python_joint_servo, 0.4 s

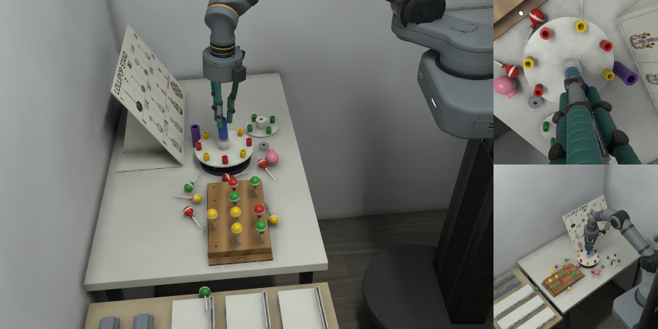R joints 43 -50 58 69 -14 56 -116, 663 -47 142, 8 2 -100, 95 29 8, 25. Torso joints 849. Base. Camera 512 1086 906, 6 -77 -63, -100 -4 -4
arm.servo_j([0.753, -0.869, 1.009, 1.211, -0.246, 0.982, -2.022])
arm.gripper.move(0.025)
torso.move(0.849)
base.move(0.000, 0.000, 0.000)

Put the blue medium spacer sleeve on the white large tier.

arm.servo_j([0.753, -0.870, 1.034, 1.209, -0.238, 0.952, -2.011])
arm.gripper.move(0.017)
